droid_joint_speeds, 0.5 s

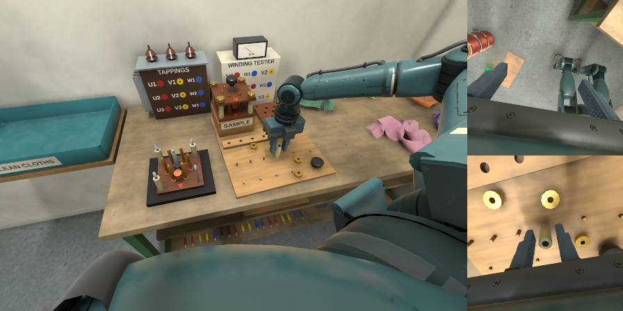R joints 102 71 -123 102 89 -68 44, 416 -395 52, 0 0 -100, -24 -97 0, 32. L joints 0 115 17 117 120 -93 32, 332 365 313, 0 0 -100, 0 -100 0, 110. Torso joints 387. Base. Head -30 48. Camera 98 -39 513, 58 -34 -74, -50 -87 0

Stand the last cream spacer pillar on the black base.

[0.00, 0.00, 0.00, 0.00, 0.00, 0.00, 0.00, 1.00, 0.00, 0.00, 0.00, 0.00, 0.00, 0.00, 0.00, 0.00, 0.000, 0.000, 0.000, 0.000, 0.00, 0.00]
